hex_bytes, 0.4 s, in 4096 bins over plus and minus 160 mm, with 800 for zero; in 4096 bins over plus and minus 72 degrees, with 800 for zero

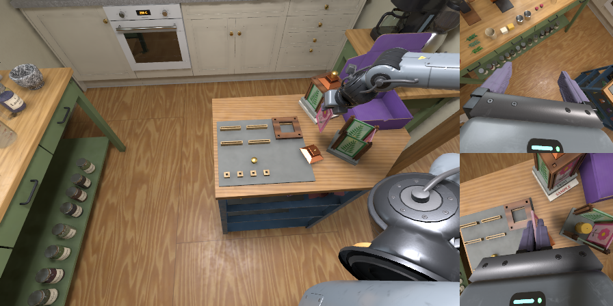R 356 572 544, 0 87 49, 100 0 -1, 7. L -453 316 -232, -50 77 41, 65 2 76, 94. Base. Head -54 59. Camera 804, 0 86 52, 100 0 0

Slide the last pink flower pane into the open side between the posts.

87BB2177971A80399EFEB800800800800800800000800800800800800
